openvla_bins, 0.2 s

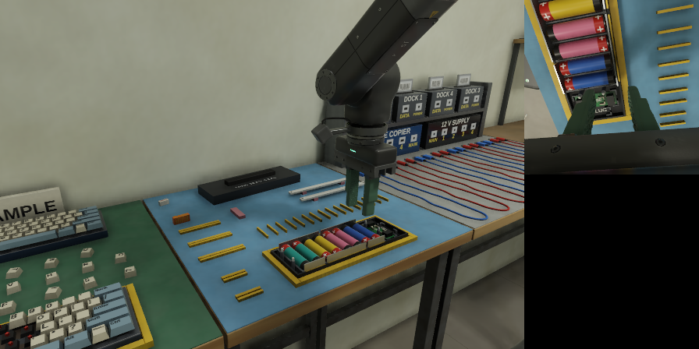R 182 55 662, 2 94 34, -42 -30 86, 36. Base. Camera 337, -2 -94 -34

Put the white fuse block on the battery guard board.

87 124 142 129 161 139 84 128 128 128
